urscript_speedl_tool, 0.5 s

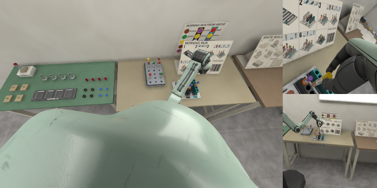R 411 639 486, -1 100 -1, 89 1 46, 4, tips 20 39 148, 21 72 150, 8 52 84, -13 49 75. Base. Camera 853, 0 90 43, 100 0 0

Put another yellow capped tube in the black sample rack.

speedl(in_tool([0.000, 0.000, 0.058, 0.00, 0.00, 0.00]), a=5)
rq_move(255)
set_thumb([0.000, 0.000, 0.000])
set_index([0.000, 0.000, 0.000])
set_middle([0.000, 0.000, 0.000])
set_ring([0.000, 0.000, 0.000])
set_base([0.000, 0.000, 0.000])
